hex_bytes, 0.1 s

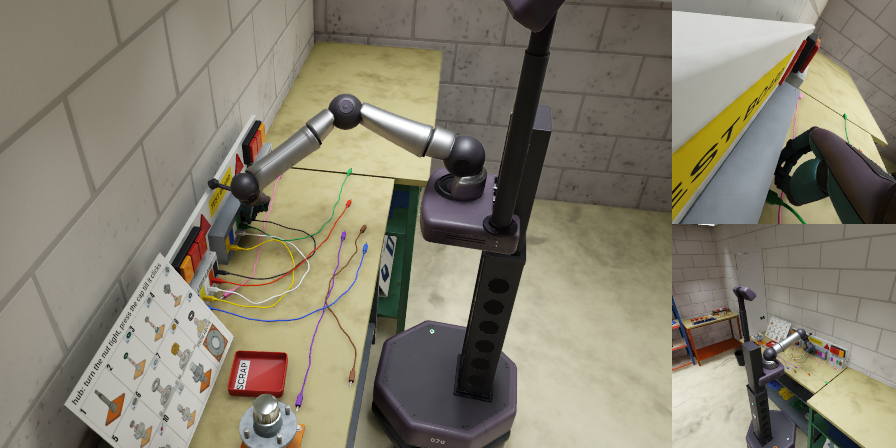R -265 1149 1481, -13 99 3, 22 0 98, 5, tips 14 38 123, 25 59 126, 6 57 124, -10 43 56, -22 42 51. Base. Camera 2070, 0 62 78, 100 0 0

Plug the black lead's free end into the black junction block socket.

800800800800800800FFF7E173888182087F8348078798408017F68248007F2822800800800
